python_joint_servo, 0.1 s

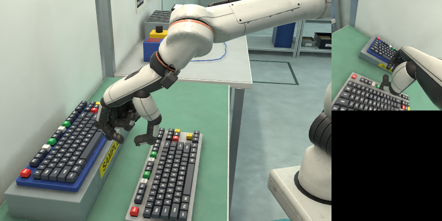R joints -9 0 99 -41 62 28, 632 34 128, -1 2 -100, 90 -44 -2, 10, tips 24 44 154, 25 89 157, 9 62 105, -14 57 94, -30 55 84. Torso joints 322. Camera 680 687 564, -17 -86 -47, -98 20 0
arm.servo_j([-0.153, 0.002, 1.719, -0.717, 1.085, 0.493])
arm.gripper.move(0.010)
arm.move_thumb(0.024, 0.044, 0.154)
arm.move_index(0.025, 0.089, 0.157)
arm.move_middle(0.009, 0.062, 0.105)
arm.move_ring(-0.014, 0.057, 0.094)
arm.move_little(-0.030, 0.055, 0.084)
torso.move(0.322)

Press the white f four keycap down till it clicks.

arm.servo_j([-0.149, 0.019, 1.663, -0.730, 1.117, 0.465])
arm.move_index(0.025, 0.089, 0.156)
arm.move_middle(0.009, 0.062, 0.106)
arm.move_ring(-0.014, 0.057, 0.093)
arm.move_little(-0.030, 0.056, 0.084)
